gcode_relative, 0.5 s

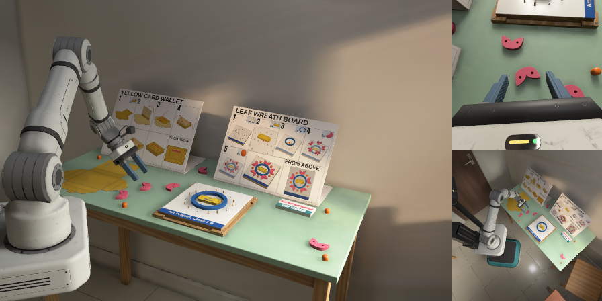R 366 455 836, 53 -36 -76, -56 -83 1, 68. Camera 175 -1041 1488, 31 89 -35, 95 -31 4

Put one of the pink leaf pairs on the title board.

G91 G1 X8.8 Y-5.8 Z-31.5 A0.1 B-0.2 C-2.3 S68.4
